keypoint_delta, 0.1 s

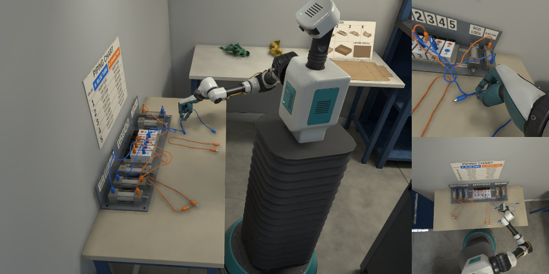R -100 940 1364, -15 94 -31, -91 -1 41, 0, tips 12 40 122, 18 49 124, 6 44 66, -10 41 59, -21 41 53. Base. Camera 1864, 1 61 79, 100 -2 0

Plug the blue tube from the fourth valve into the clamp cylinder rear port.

R487482510535510531503510541t502484501i498520502m500500506r500499504l500499504 B500500500
